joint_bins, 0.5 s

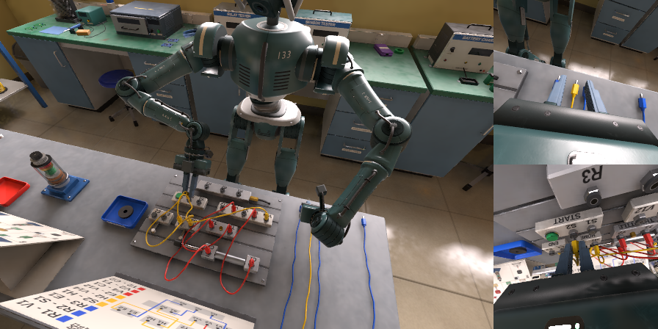R joints 67 47 -90 122 26 -76 84, 483 -159 75, 66 0 -75, 0 100 0, 13. L joints 81 34 -109 64 120 -107 30, 401 259 50, -76 -5 -65, -5 100 -2, 36. Torso joints 386. Base. Camera 860 141 710, -65 -17 -74, -27 96 1

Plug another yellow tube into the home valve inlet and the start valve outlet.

125 127 127 126 124 130 129 0 128 128 128 127 128 128 128 83 128 128 128 128
